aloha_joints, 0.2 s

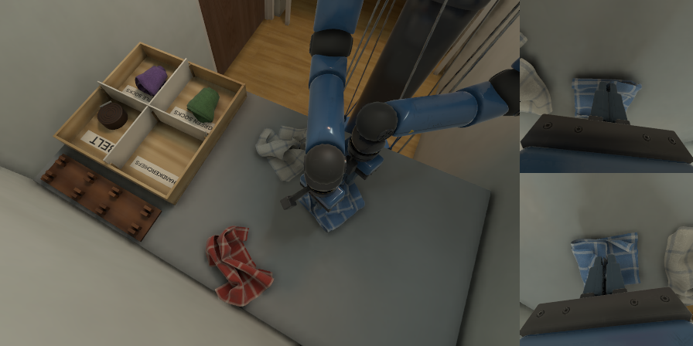R joints -21 6 94 8 -98 -137, 440 -43 65, -3 13 -99, -36 -93 -12, 9. L joints -46 -4 105 -8 -100 23, 338 -4 65, 11 8 -99, 36 93 12, 4. Torso joints 721. Base. Camera 665 -63 731, -30 -22 -93, -50 87 -4
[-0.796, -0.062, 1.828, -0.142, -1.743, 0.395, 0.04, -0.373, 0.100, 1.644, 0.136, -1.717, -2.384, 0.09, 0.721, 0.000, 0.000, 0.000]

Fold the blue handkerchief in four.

[-0.832, -0.060, 1.801, -0.150, -1.727, 0.434, 0.07, -0.351, 0.070, 1.656, 0.147, -1.694, -2.403, 0.05, 0.721, 0.000, 0.000, 0.000]
